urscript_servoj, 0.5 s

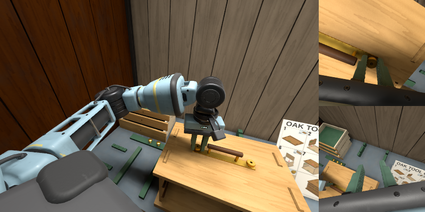R joints 117 12 -48 45 78 -89 -15, 661 -103 533, 46 51 -72, 75 -67 0, 34. L joints 101 32 -75 104 92 -104 -80, 440 130 253, -1 -1 -100, -47 88 0, 22. Torso joints 492. Base. Head 37 31. Camera 118 55 600, 68 52 -51, 60 -80 0
servoj([2.0473, 0.2152, -0.8300, 0.7901, 1.3607, -1.5503, -0.2572]) # right
rq_move(176) # right
servoj([1.7609, 0.5629, -1.3109, 1.8216, 1.6037, -1.8068, -1.3975]) # left
rq_move(205) # left
set_torso([0.492])
set_base([0.000, 0.000, 0.0000])
set_head([0.6474, 0.5404])

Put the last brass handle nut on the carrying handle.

servoj([1.7434, 0.5597, -1.2871, 1.8273, 1.5880, -1.8230, -2.1844]) # left
rq_move(255) # left
set_head([0.6446, 0.5390])
